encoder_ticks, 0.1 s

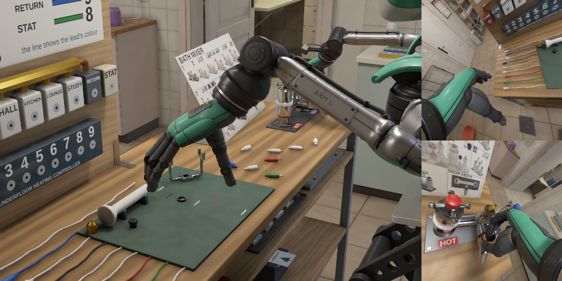R joints 65 87 -64 86 62 -58 47, 499 -597 105, 0 0 -100, 78 -63 0, 37, tips 15 21 124, 23 72 126, 6 73 125, -10 40 65, -21 39 58. L joints 101 121 -68 129 83 -82 36, 311 493 274, 1 0 -100, -88 -47 -1, 96, tips 15 12 123, 21 -106 124, 4 -106 125, -13 -107 122, -28 -104 102. Torso joints 269. Base. Camera -103 1175 648, 45 -81 -36, -87 -49 0
2784,3033,1324,3032,2758,1390,2582,37,15,21,124,23,72,126,6,73,125,-10,40,65,-21,39,58,3197,3428,1273,3521,2990,1118,2460,96,15,12,123,21,-106,124,4,-106,125,-13,-107,122,-28,-104,102,269,0,0,2048

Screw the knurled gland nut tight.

2782,3038,1324,3031,2770,1402,2567,37,14,21,124,23,73,126,6,72,125,-10,40,66,-21,39,60,3197,3428,1273,3521,2990,1118,2460,96,15,12,123,21,-106,124,4,-106,125,-13,-107,122,-28,-104,102,269,0,0,2048
